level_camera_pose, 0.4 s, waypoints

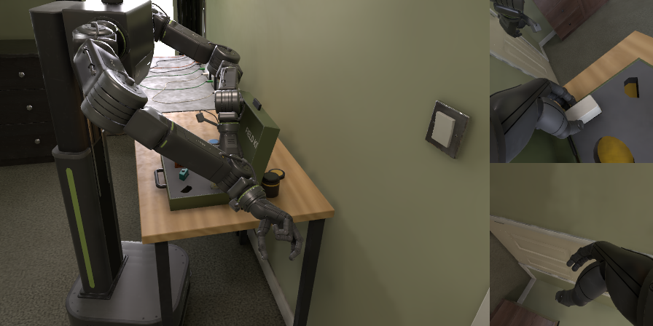R 94 564 621, 4 57 -82, 100 -1 3, 44, tips 12 11 105, 20 68 105, 6 67 106, -9 34 55, -18 32 49. L -39 591 1000, -13 97 20, -29 -23 93, 19, tips 13 -24 104, 20 -55 105, 5 -55 105, -9 -36 47, -18 -35 42. Base. Camera 1485, 2 49 87, 100 -4 0
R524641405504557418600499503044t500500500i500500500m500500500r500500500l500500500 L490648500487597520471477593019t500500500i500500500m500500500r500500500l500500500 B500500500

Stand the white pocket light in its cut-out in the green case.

R523641405i500501500m500501500r500500499l501500500 L490652500487597520471477593004t502483494i499509497m500510496r500501501l501501501
